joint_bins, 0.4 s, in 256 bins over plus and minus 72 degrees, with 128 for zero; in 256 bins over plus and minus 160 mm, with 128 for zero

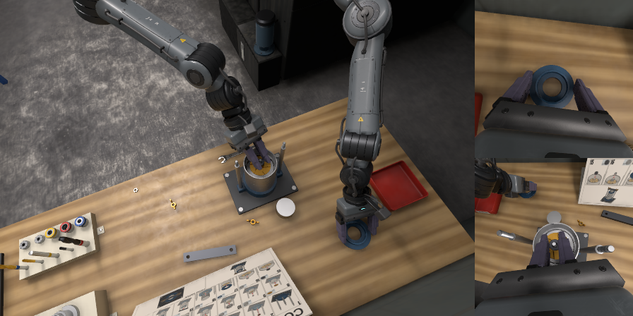R joints 94 -4 -110 70 -37 -10 -61, 608 191 185, 45 46 -77, 72 -70 0, 21. L joints 77 34 -121 41 -25 -6 -49, 742 484 29, 60 23 -77, 36 -93 0, 81. Torso joints 453. Base. Camera 892 205 821, -41 -11 -90, -12 99 -7

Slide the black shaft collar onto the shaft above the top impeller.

128 128 128 128 128 128 128 89 128 128 128 129 128 127 128 112 128 128 128 128
